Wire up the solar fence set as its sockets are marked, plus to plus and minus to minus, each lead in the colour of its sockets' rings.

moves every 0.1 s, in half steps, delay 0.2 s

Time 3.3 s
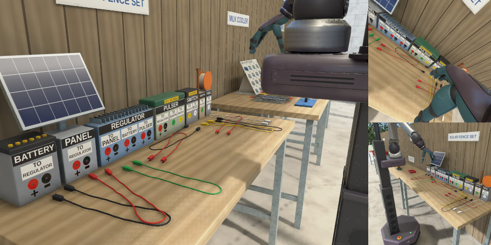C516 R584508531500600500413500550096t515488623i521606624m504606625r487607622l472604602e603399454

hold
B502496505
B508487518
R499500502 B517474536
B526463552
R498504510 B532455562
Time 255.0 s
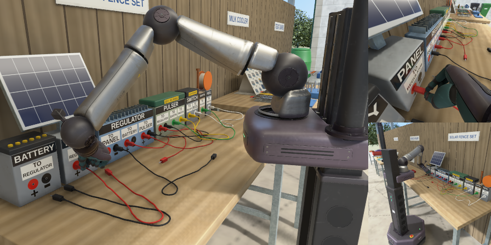C516 R429591452451582529550499586000t513541624i516555626m506544566r491540559l479540553e490489451

R494498502t502500499i501497497m500500506r500499504l500499504
R500498500t501487501i499510499m500498506r499499508l501498505
R508496497t502485501i499512499m500500508l500499505
R512492496500500503500t501486501i499512500r500501503
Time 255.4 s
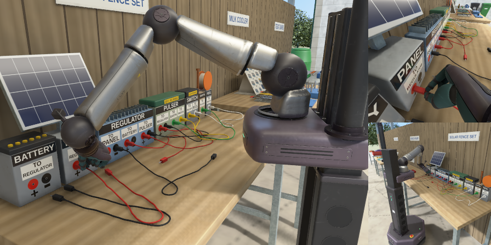C516 R429591452451582529550500586000t513540624i516556626m506544565r491540558l479540553e490488451

R518490493t500495500m500500502r500501501
R518486493500502500500i500501500m500500501r500500501l500500501
R521484494500506500500t500501500r500500501
R536478494500514500500i500498500
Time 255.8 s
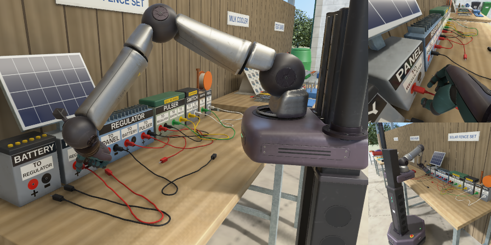C516 R429590451450582529550500587016t515525625i515568625m507544574r490540565l478539559e490487451

R556474496500524500500
R570484511500532500500
R572498527500534500500
R564512539500532503500
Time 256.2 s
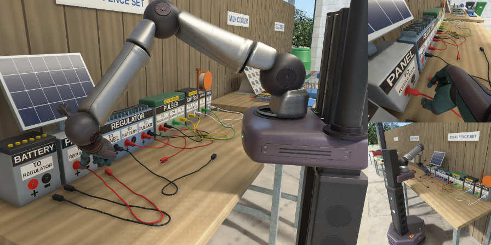C516 R434588450451581531554500584015t515526624i515568625m507543574r490540566l478539559e492484451

R550516540500528503500
R537516534500520500500
R524512524500512500500
R514508514
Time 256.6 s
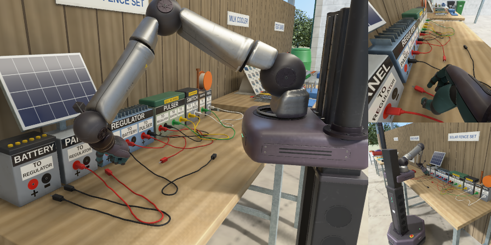C516 R446588455458581541570501571014t515526624i515567625m507543574r490540566l478539559e493483454

hold
hold
hold
R493504513499502498500
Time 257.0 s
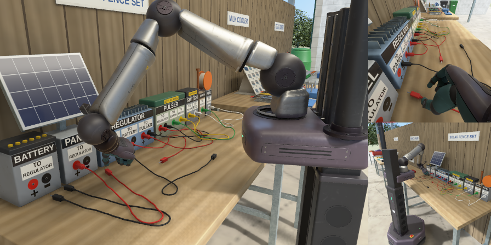C516 R449590458460581543574501567014t515526624i515567625m507543574r490540566l478539559e493483455

R483510524499504498500
R471526538499506498500
R467540542500506497500
R473550534500506497500
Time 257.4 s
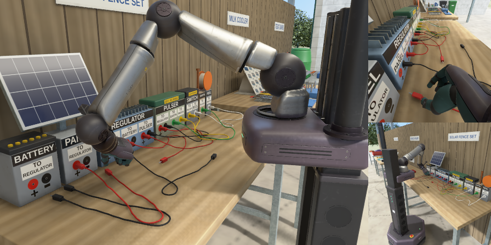C516 R448590460461581543575501567014t515526624i515567625m507543574r490540566l478539559e492484456

R485550520
R495538507
R500524503
hold
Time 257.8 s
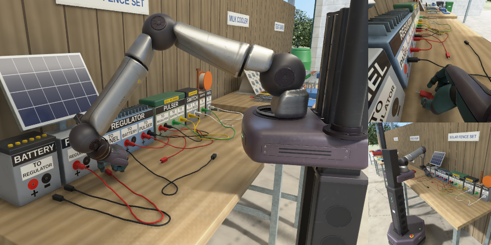C516 R443599466464582545577499564014t515526624i515567625m507543574r490540566l478539559e489492457

hold
R503500500
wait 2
Rt500505500i500495500
hold
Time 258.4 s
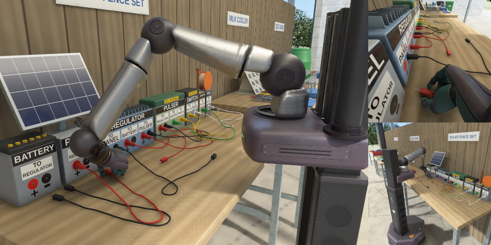C516 R443601466464582545577499564014t515526624i515567625m507543574r490540566l478539559e489495457

Rt499505500i500495500
Rt499505500i500495500
Rt500505500i501495500
Rt500505500i501495500
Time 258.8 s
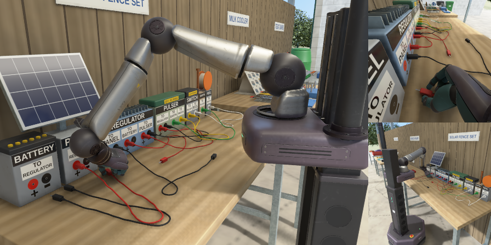C516 R443601466464582544577500564007t515531625i515562625m507543574r490540566l478539559e489495457

Rt499502499i500498499
Rt500509497i501491497m500500498r500500499l501500499
Rt501516494i503484494m500500497r500500497l501501497
Rt501514495i502487495m500500497
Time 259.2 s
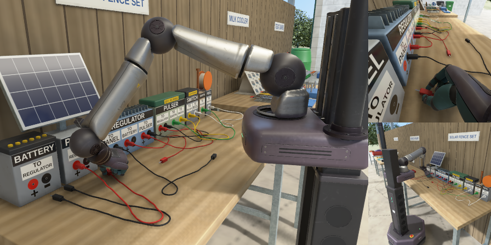C516 R443601466464582544577500564003t515533625i516559626m507544574r490540566l478539559e489495457

R501494502t501508497i501492497m500500497r500500497l501500497
R502482503498496501500t501508498m500500497r500500497l500500498
R506470508498490501500m500500497r500500497l500500498
R512460518498480501500m500500497r500500497l500501498
